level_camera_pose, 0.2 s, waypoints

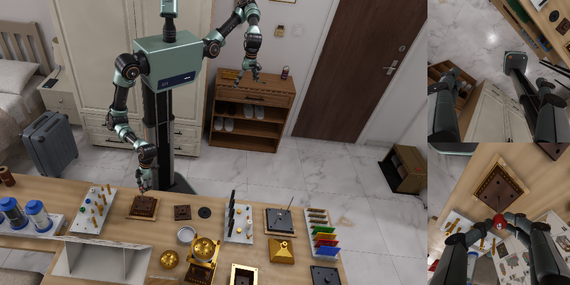R -264 1196 933, -16 98 -14, 66 0 -75, 18, tips 0 -18 145, 12 16 146, -12 18 147. L 251 796 1385, 0 100 0, -81 0 -59, 126, tips 0 75 145, 12 -74 147, -12 -74 147. Base. Camera 1377, 6 67 74, 100 -9 0
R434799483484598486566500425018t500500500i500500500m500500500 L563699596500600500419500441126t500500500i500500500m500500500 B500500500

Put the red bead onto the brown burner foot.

R434809483479596481566500425003t500509497i500494498m500492498
